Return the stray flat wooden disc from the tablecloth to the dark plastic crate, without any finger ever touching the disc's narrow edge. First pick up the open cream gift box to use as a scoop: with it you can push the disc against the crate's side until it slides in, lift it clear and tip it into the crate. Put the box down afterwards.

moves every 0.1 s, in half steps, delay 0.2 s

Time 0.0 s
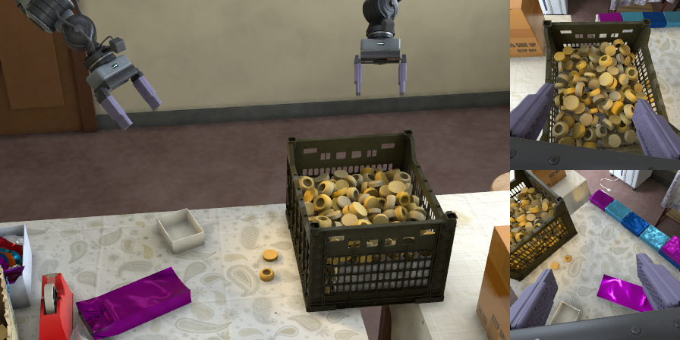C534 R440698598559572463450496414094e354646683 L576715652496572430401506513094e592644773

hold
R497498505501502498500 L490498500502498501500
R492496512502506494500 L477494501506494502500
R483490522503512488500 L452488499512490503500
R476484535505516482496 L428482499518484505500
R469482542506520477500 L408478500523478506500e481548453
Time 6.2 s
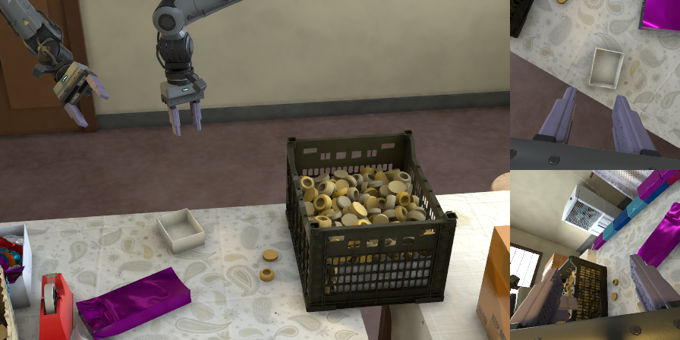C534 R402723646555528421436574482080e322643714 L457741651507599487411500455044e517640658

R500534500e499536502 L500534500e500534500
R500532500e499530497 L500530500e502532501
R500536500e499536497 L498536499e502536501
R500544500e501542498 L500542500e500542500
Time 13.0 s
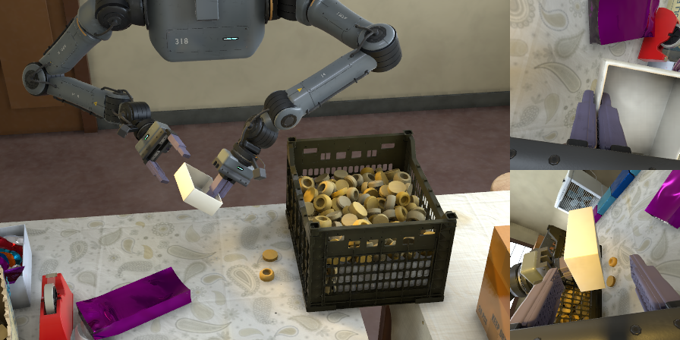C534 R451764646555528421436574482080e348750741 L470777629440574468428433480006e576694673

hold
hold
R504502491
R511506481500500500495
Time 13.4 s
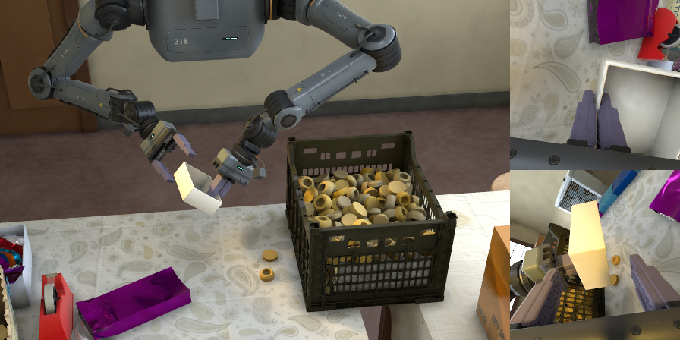C534 R452764646555528421436575482080e348751741 L470778629440574468428433480006e576694673

R521512469
R528516459500500500488
R529516457
R527514460500498500496
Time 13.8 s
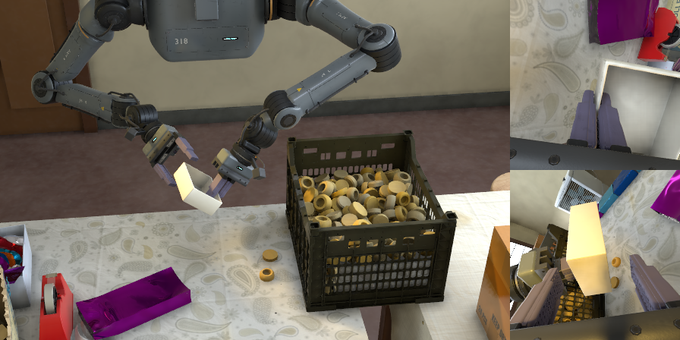C534 R455766641555528421436575482074e354756737 L470778629441574468428433480006e576694673

R520510470
R514506480
R507504490
hold
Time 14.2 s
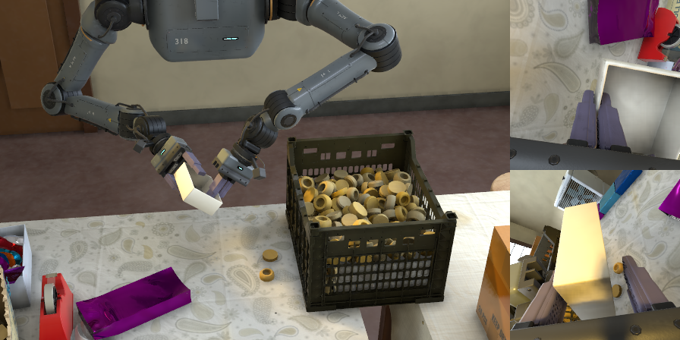C534 R461769633556528422436575481064e359760731 L470777629441574468428433480006e576694673

hold
R500500500499500502460
R500500500499500502460
R500500500500500500460
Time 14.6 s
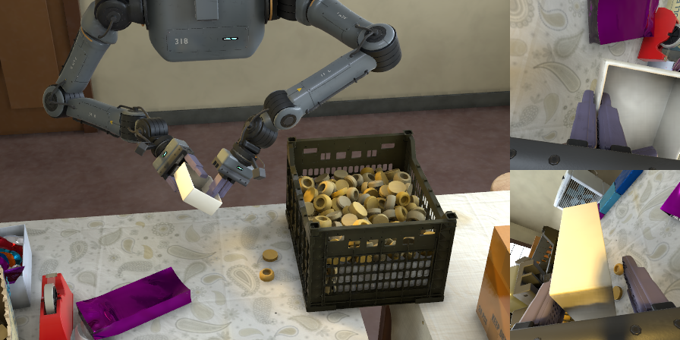C534 R461769632555528422436574481064e360760731 L470778629440574468428433480006e576694673

hold
R497502501500502500460
R497504501500500500490
R498504499500500500490
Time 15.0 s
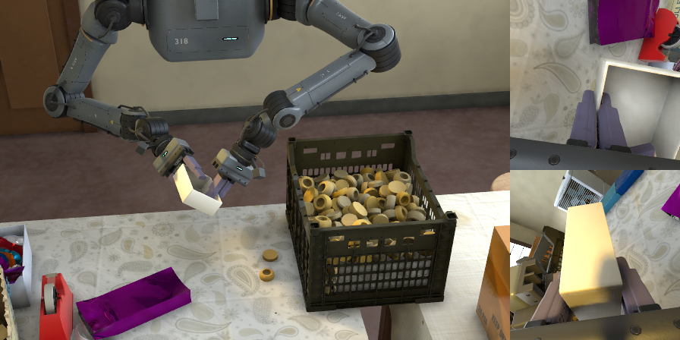C534 R462769633555528421436574481048e360761731 L470778629441574468428434480006e576694672

R497502498502500501490
hold
hold
hold
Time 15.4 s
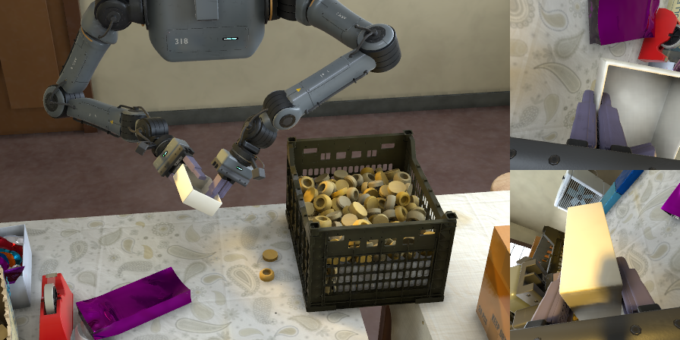C534 R462769633556528422436575482048e360760731 L470778629441574468428434479006e576694672

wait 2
L503498499501500503524
hold
L503496499501502503500
L504494501
R500500500498500499490 L511486505
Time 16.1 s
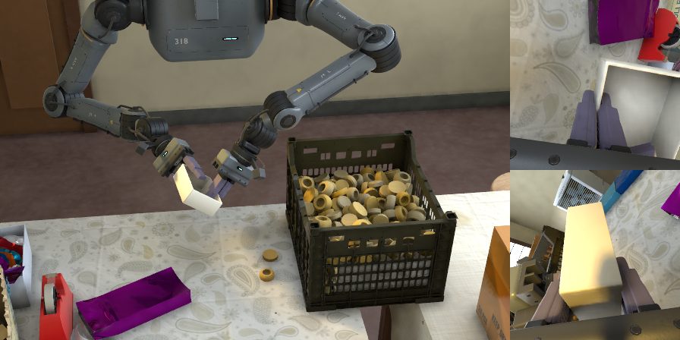C534 R461769632555529422436574482046e360760731 L470778629440573468429433480018e576694673

R500500500498500499490 L521474512500500500500e524476514
R502500501500500500490 L540450520497500498500e540460527
L551432528490500493500e549450541
L549428531483502486500
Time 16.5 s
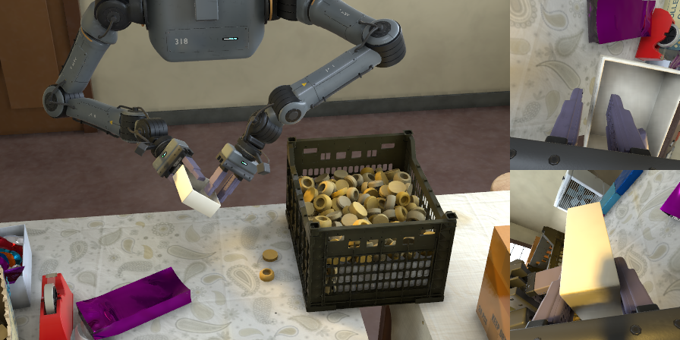C534 R461769632556528422436575481046e360760731 L475771631440573467428433481030e582689677

R500502500499500502500 L540430530475502480500
R503506499498502506500 L536432525471502478500
R513514499498502511500 L542434524470502477500
R527526496494502520500 L562436523474502475500e525446541
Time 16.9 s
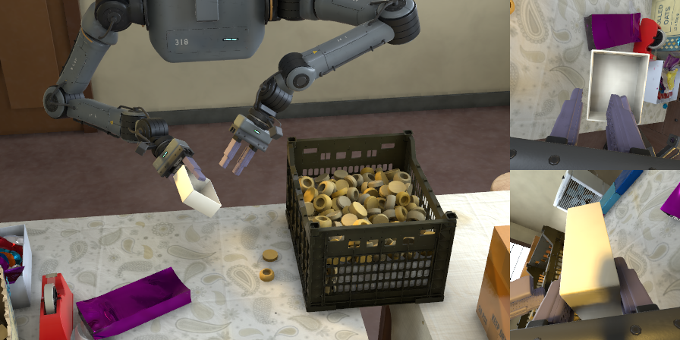C534 R462770632555529421434573481046e361761731 L484755638449574455420440493030e589678685

R535536495492502529500 L581440519481500475500e537450559
R539540495493500532500 L596450512487500477500e549468577
R538544497492500533500 L604462508494500481500
R538544497491502535500 L608474506500498483500
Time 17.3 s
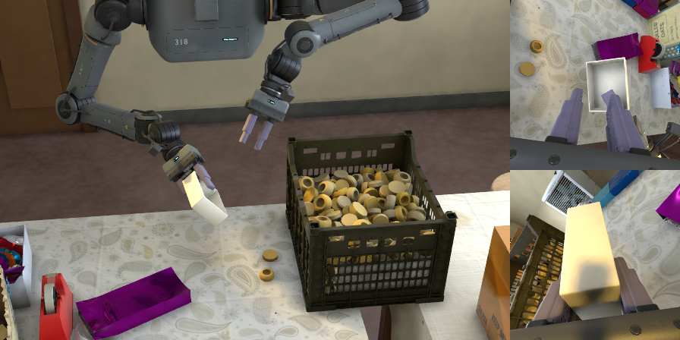C534 R469777632548535419422558478046e372767730 L501742642462573444411455502030e598669698

R541542497491504535500 L610482502505498486500
R541542497491502535500 L612484499506498487500
R539542495492502533500 L612484499506496487500
R538542494494502534500e558506462 L609484500507496486500
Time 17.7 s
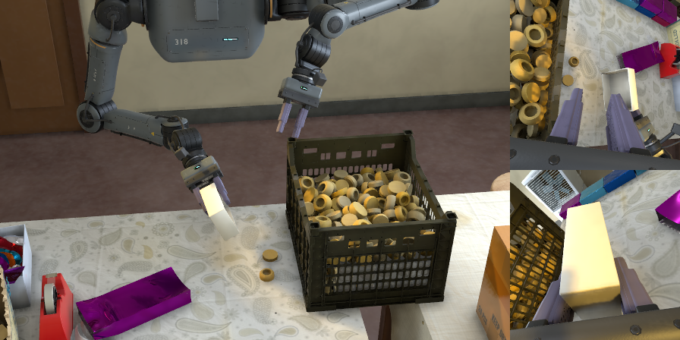C534 R478787631537540416409534476046e387772729 L525737643471578445406465500030e608674720

R539544495494502534500e548502443 L612484499507498486500
R539552495495500533500e548498441 L610484498506498487500
R539558500500500529500e545496441 L611484501506498487500
R529548503503500521500e538494455 L611484501505498486500
